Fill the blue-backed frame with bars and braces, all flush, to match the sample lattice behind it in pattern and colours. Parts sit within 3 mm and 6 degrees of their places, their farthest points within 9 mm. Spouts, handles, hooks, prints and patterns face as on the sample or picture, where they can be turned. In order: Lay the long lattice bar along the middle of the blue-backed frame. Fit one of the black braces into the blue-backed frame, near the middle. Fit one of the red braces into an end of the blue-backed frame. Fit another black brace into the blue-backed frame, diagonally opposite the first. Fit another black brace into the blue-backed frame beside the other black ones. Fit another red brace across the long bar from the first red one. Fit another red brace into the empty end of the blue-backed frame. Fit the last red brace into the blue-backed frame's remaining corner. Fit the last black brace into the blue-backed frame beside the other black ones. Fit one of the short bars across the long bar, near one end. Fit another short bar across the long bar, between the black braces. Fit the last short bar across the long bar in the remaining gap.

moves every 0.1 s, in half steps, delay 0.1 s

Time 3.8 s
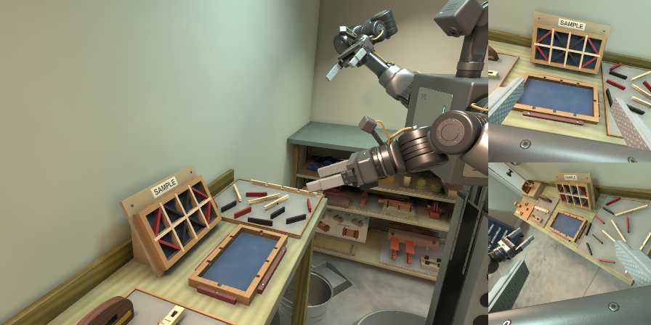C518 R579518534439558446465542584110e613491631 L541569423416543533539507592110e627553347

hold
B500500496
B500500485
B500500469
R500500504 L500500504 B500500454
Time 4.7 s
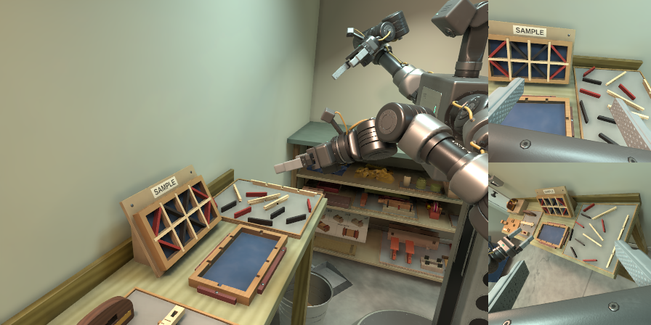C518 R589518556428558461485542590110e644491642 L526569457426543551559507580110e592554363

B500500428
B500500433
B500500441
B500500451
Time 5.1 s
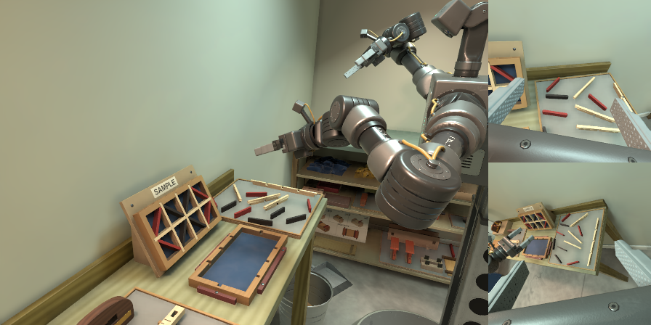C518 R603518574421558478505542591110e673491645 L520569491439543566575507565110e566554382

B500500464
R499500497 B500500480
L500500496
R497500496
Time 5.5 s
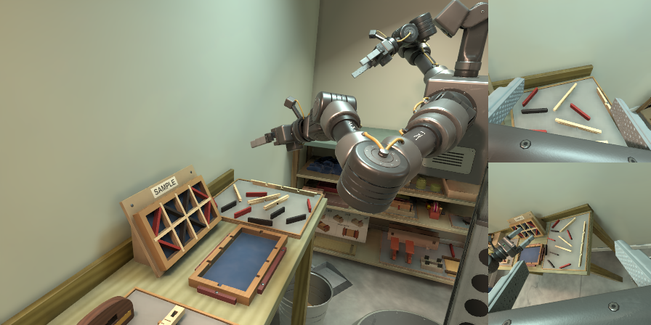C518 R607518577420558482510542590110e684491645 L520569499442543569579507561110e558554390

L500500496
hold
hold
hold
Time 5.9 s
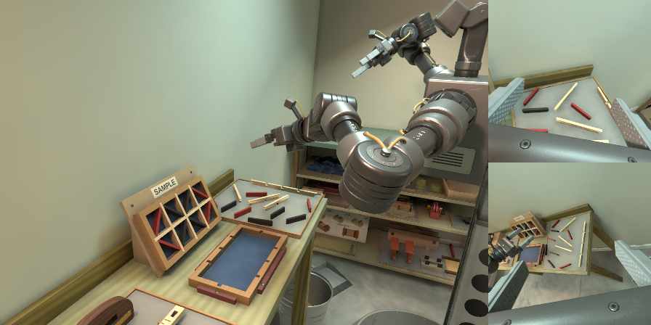C518 R607518577420558482510542590110e683491645 L520569498442543569579507561110e559553390

hold
hold
L504506506499498497500
L505510512497496496500
L503508513e480498521
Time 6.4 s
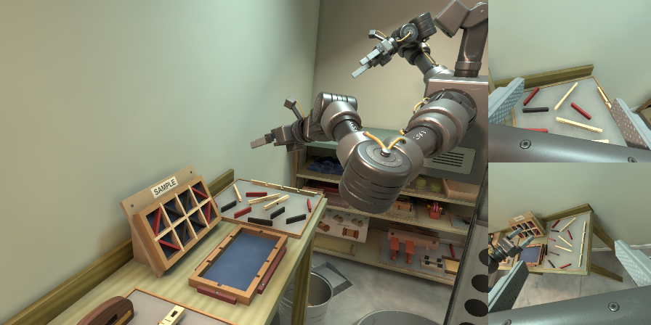C518 R607518577420558482510542590110e683491645 L521570499442545568578506562110e556555392

Le496472500
Le506460487
Le508462488
Le506468492
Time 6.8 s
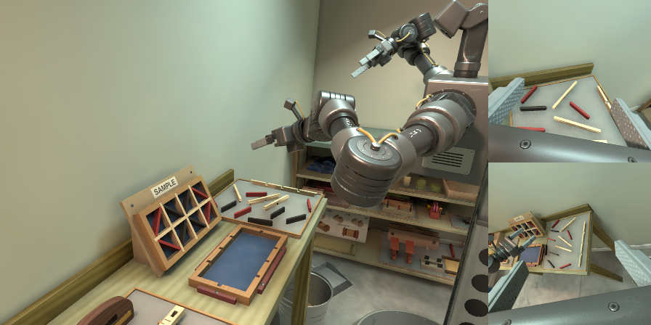C518 R607518577420558482509542590110e683491645 L521570500442545568578506563110e556549391

Le505472494
Le504476496
Le504478496
Le504480497
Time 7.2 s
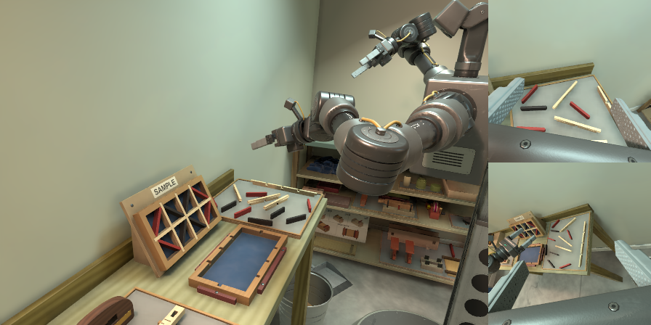C518 R607518577420558482510542590110e683491645 L521570500442545568578506563110e557544390

L503498499
Le502484496
L500500500498500499500
Le498480499
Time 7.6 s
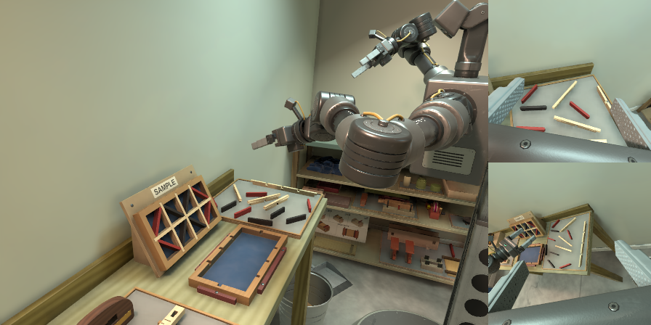C518 R607518577420558482510542590110e683491645 L521570500442545568578506563110e557541390

hold
Le503484499
hold
Le501484498
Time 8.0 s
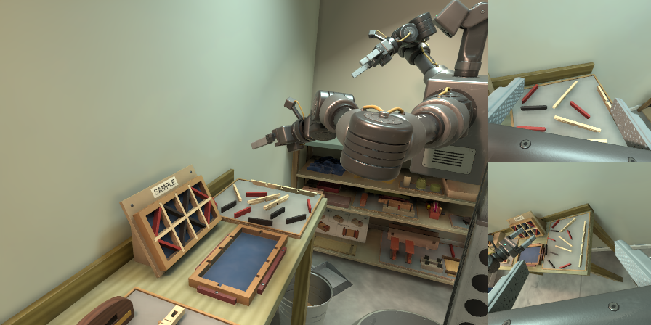C518 R607518577420558482510542590110e683491645 L521570500442546567578507563110e557538390

L504508509499498497460
L511522528495492493460e454466553
L518534545488490487460e426438595
L515530546487488489460e433406607
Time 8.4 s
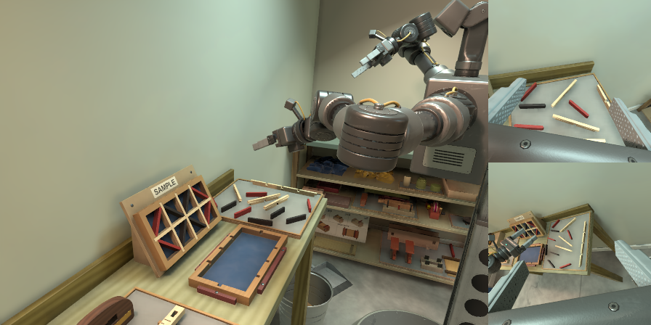C518 R607518576420558482510542590110e683491645 L522573503441549564576505565091e549531399

L513528536489488490460e450404605
L513526529489488490460e459422605
L513528529490488488466e460446612
L519538543487486485500e458446651
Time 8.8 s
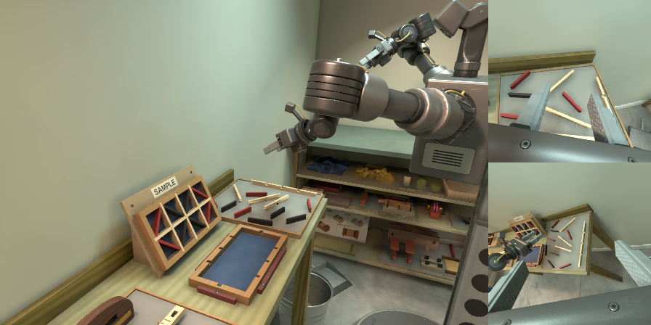C518 R607518577420558482510542590110e683491645 L525579511441558556571505570034e540515421

L526554564486480479500
L532562583482476473500
L536564589481474471500
L539564584483476471500
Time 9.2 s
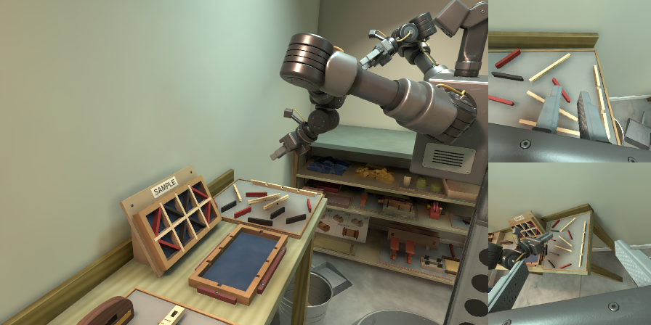C518 R607518577420558482510542590110e683491645 L530590525444572541561503579021e536505462

L537566574487478473500
L530568560489480477500e514530606
L524572550492484480500e508542578
L517570538496490487500e498554548
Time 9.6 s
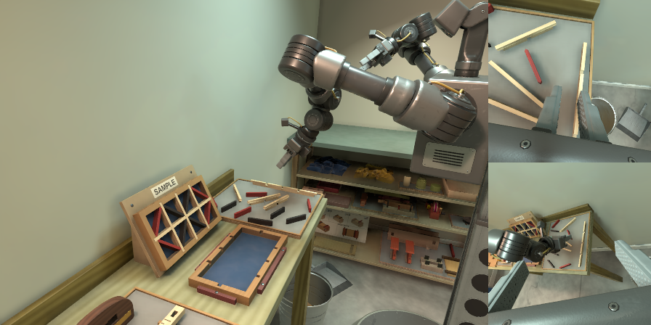C518 R607518577420558482510542590110e683491645 L537604539453585525548501588021e539510485

L511562523499496493500e492558525
L505546507499498497500
L500530500
L501514498
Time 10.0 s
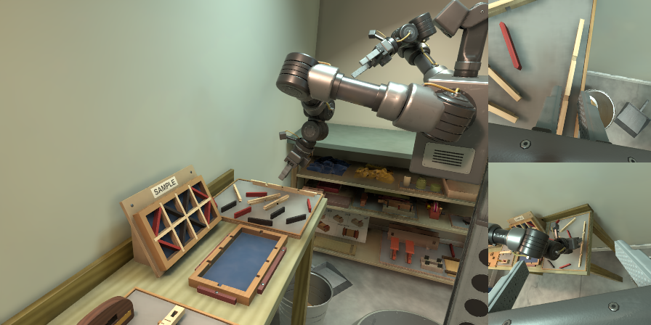C518 R607518577420558482510542590110e683491645 L539616543456587521545500589021e538520490

L500506500
hold
hold
hold
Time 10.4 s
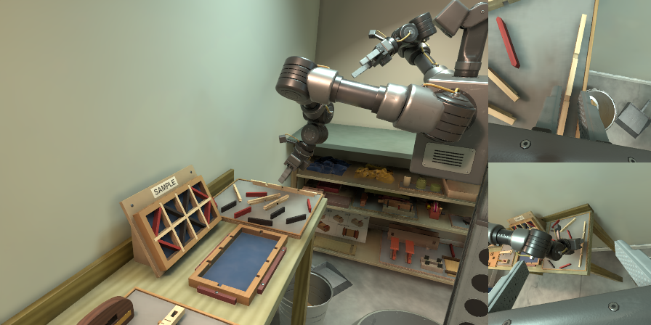C518 R607518577420558482510542590110e683491645 L539617543456587522545500589021e538520490

L500506500
L500514500
L500524500
L500530500
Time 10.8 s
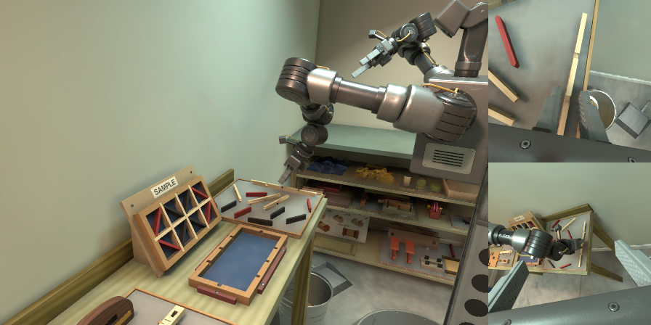C518 R607518577420558482510542590110e683491645 L539619543456587522545500589021e538523490

L500528500
L500520500
hold
hold
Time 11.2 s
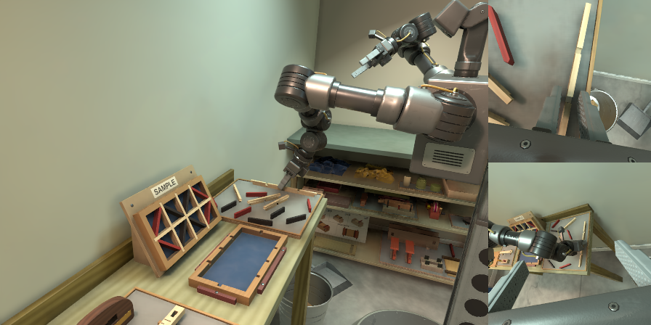C518 R607518577420558482510542590110e683491645 L539624543456587522545500589021e537526491

hold
L501500498500500500478
hold
L500500500
hold
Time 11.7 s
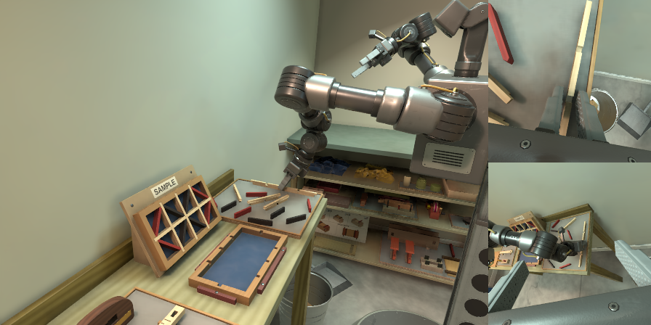C518 R607518577420558482510542590110e683491645 L539624543456587522545500589007e537526491

hold
hold
L500496500
L500486500
L499472497
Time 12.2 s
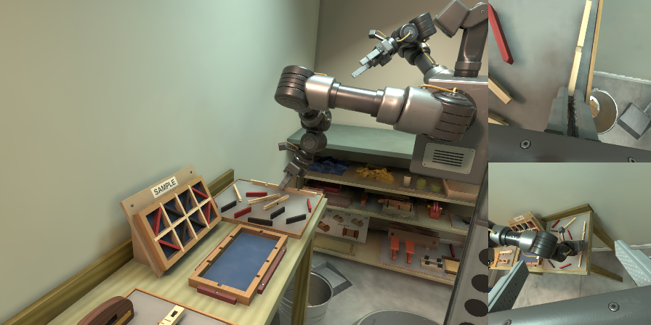C518 R607518577420558482510542590110e683491645 L539623543456587522545500589006e538526491

L498456495500498500500
L496452485500494500500
L490460470500488500500
L482476451500480500500
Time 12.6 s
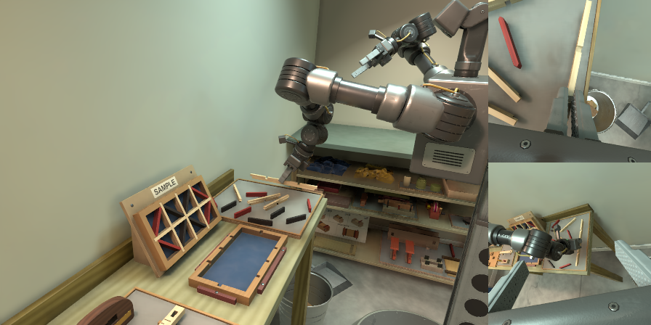C518 R607518577420558482510542590110e683491645 L538615541456587521542500591006e538519488

L476490432500472500500e495482470
L471498419500466500500e493486465
L468498408500462500500e489490454
L466500403498460499500e493482456
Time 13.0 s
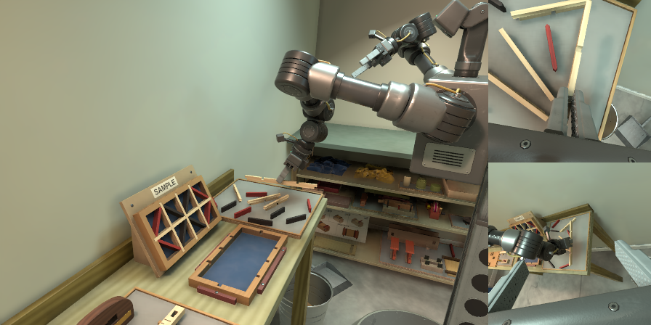C518 R607518577420558482510542590110e683491645 L533613527453587512523499597006e536516480

L466500403498460499500e499472462
L466500403500460500500e498478454
L468498403500460500500
L469498402500460500500
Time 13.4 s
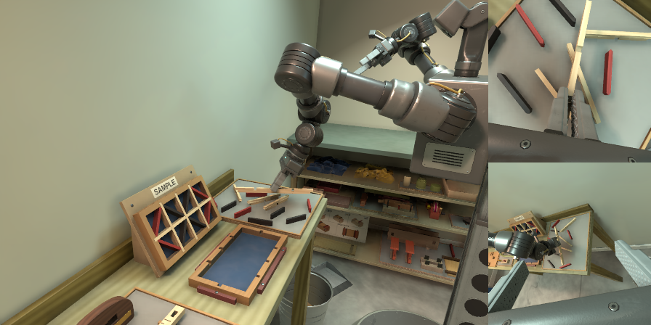C518 R607518577420558482510542590110e683491645 L526613507452587498495499600006e535512469

L468500399497458501500
L469500402497458501500
L469500402500460500500
L469498404500460500500e501500427
